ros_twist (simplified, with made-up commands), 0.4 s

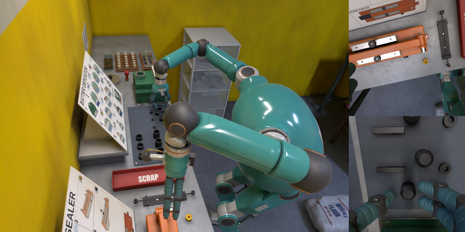R 511 -253 29, -1 -1 -100, 95 32 -1, 28, tips 0 -23 145, 12 22 147, -12 22 146. L 394 464 301, 0 0 -100, 0 -100 0, 126, tips 0 75 145, 12 -74 147, -12 -74 147. Base. Camera 397 858 862, 2 -78 -63, -99 -8 7

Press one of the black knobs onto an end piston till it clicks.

right_twist: {linear: {x: 0.000, y: 0.000, z: -0.016}, angular: {x: 0.00, y: 0.00, z: 0.00}}
right_gripper: {position: 0.027}
right_thumb: {thumb_x: 0.000, thumb_y: 0.005, thumb_z: 0.000}
right_index: {index_x: 0.000, index_y: -0.005, index_z: 0.000}
right_middle: {middle_x: 0.000, middle_y: -0.005, middle_z: 0.000}
left_twist: {linear: {x: 0.000, y: 0.000, z: 0.000}, angular: {x: 0.00, y: 0.00, z: 0.00}}
left_gripper: {position: 0.126}
left_thumb: {thumb_x: 0.000, thumb_y: 0.000, thumb_z: 0.000}
left_index: {index_x: 0.000, index_y: 0.000, index_z: 0.000}
left_middle: {middle_x: 0.000, middle_y: 0.000, middle_z: 0.000}
cmd_vel: {linear: {x: 0.000, y: 0.000}, angular: {z: 0.000}}
